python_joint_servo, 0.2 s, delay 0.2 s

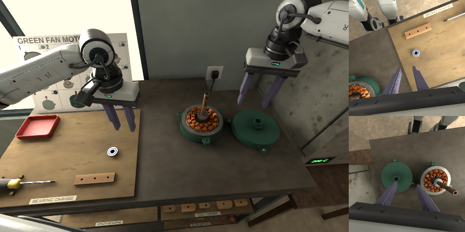R joints 99 22 -101 64 -79 86 -139, 580 -151 161, 0 0 -100, -1 100 0, 66. L joints 65 50 -62 110 -103 103 -120, 432 240 112, 0 0 -100, -8 100 0, 40. Torso joints 367. Base. Head 12 49. Camera 146 16 533, 64 14 -75, 21 -98 0
right.servo_j([1.724, 0.375, -1.761, 1.122, -1.385, 1.510, -2.428])
right.gripper.move(0.066)
left.servo_j([1.130, 0.872, -1.086, 1.919, -1.791, 1.795, -2.102])
left.gripper.move(0.040)
torso.move(0.367)
base.move(0.000, 0.000, 0.000)
head.move(0.210, 0.851)

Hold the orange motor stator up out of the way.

right.servo_j([1.783, 0.132, -1.729, 0.976, -1.329, 1.581, -1.911])
right.gripper.move(0.040)
